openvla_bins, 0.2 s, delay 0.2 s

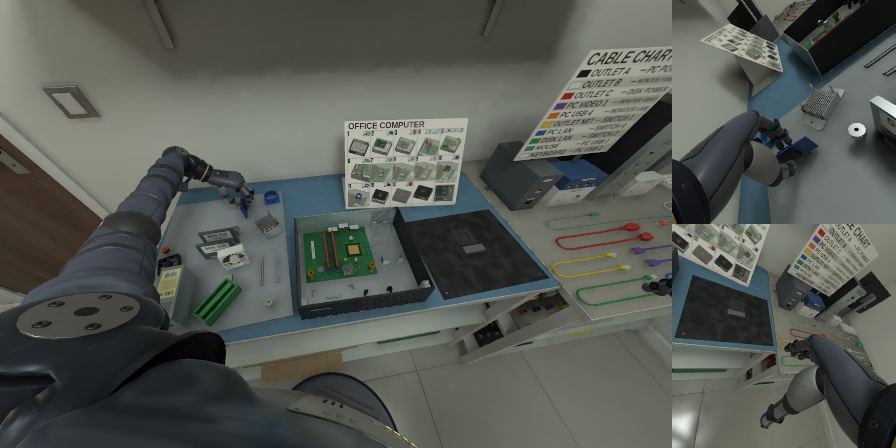R 513 148 338, 0 65 76, 37 -71 60, 96, tips 15 -12 123, 21 106 124, 4 106 125, -13 107 122, -28 104 102. L -331 -78 793, 11 63 77, -97 23 -4, 24, tips 15 -27 124, 24 -66 125, 6 -67 125, -10 -40 66, -22 -39 60. Base. Camera 609, 0 -65 -76

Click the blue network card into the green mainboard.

128 128 128 128 128 128 255 128 128 128 128 128 128 128 128 128 128 128 128 128 128 128 128 128 128 128 127 127 42 128 128 128 128 128 128 128 128 128 128 128 128 128 128 128 128 128 128
